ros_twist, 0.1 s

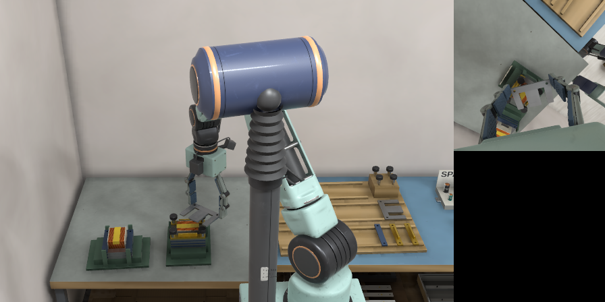R 462 227 130, -1 0 -100, -65 -76 1, 96. Base. Camera -963 244 1170, 85 -4 -52, -6 -100 -1

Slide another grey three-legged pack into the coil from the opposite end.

twist: {linear: {x: -0.053, y: 0.244, z: -0.005}, angular: {x: -0.03, y: -0.04, z: -1.31}}
gripper: {position: 0.086}
cmd_vel: {linear: {x: 0.000, y: 0.000}, angular: {z: 0.00}}
